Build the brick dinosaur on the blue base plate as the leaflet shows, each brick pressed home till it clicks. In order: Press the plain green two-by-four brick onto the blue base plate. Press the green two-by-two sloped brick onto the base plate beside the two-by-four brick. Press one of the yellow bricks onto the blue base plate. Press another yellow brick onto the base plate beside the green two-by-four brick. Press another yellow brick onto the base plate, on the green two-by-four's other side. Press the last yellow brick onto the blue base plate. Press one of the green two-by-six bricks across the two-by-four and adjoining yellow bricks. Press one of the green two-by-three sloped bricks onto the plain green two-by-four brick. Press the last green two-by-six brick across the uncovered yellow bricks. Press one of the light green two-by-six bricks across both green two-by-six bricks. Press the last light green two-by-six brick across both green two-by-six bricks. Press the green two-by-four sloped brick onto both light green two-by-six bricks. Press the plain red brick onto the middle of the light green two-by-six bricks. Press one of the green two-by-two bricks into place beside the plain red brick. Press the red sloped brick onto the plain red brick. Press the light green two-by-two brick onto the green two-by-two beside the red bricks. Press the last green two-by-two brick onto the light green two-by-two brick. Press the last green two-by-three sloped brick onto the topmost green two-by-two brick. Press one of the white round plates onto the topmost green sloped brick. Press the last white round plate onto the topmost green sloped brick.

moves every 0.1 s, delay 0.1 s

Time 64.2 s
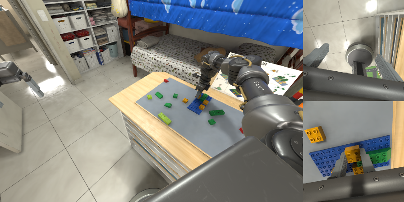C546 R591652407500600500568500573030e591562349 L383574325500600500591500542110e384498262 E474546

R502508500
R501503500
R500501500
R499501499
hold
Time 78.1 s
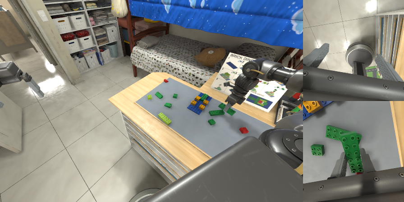C546 R619643374500600499580501560030e632556319 L383575325500600500591500542110e383498262 E474546

R451503558501488499500e446501557
R455505553500489499500e442500551
R461506547501491500500e445498543
R473508534501494500500
R483509521501496500500
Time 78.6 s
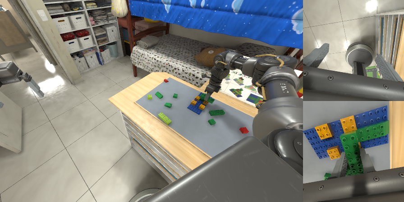C546 R599646399500600500569500572030e607557342 L384575325500600500591500542110e384498262 E474546

R493507509
R498503503
hold
hold
hold
R500505499
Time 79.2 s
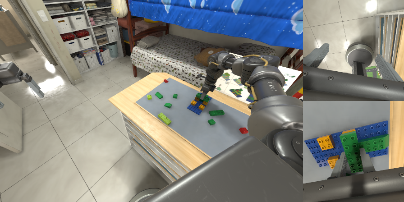C546 R597648401500600500568500573030e602558344 L383575325500600500591500542110e383498262 E474546

R500509499
R500509499
R501504500
R500501500
R500501501
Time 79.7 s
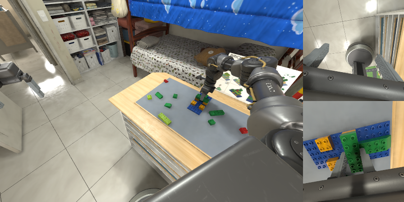C546 R597650401500600500568500573030e602559345 L383575325500600500591500542110e383498262 E474546

R499502500
hold
R499505500
R500509500
R500512500
R500515500
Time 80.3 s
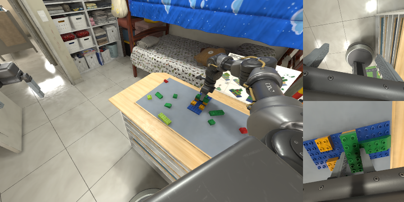C546 R597651402500600501568499573030e602560345 L384575325500600500591500542110e383498263 E474546

R500515500
hold
hold
R500506500
R500501500499500500511
R500500500
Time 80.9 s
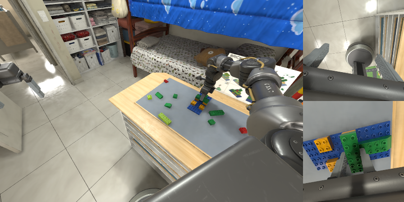C546 R597651402500600501568499573030e602560345 L384575325500600500591500542110e383498263 E474546

hold
hold
hold
hold
hold
